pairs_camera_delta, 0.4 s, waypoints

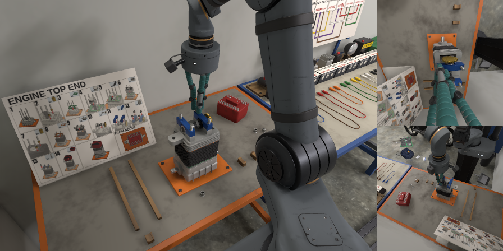R 29 -57 754, -1 76 65, 95 21 -24, 11. Base. Camera 684, 2 -76 -65

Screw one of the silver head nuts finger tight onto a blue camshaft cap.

position x=-2 y=+0 z=-1 rotation rx=-0.4 ry=+40.3 rz=+34.5 grip=-11 | base forward=+0 left=+0 turn_left=+0.0
